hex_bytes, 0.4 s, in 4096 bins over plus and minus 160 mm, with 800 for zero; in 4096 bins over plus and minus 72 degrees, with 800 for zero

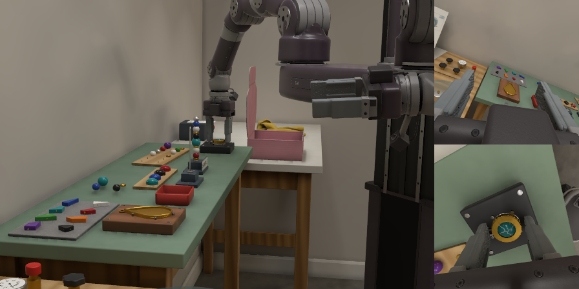R 9 300 1922, 0 100 0, 92 0 -38, 52. L 166 84 963, -99 7 13, 12 -21 97, 94. Base. Camera 1245, 0 17 99, 100 -1 0

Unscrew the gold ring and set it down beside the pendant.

8037F67FD7F5801D3A72A800800800800800800000800800800
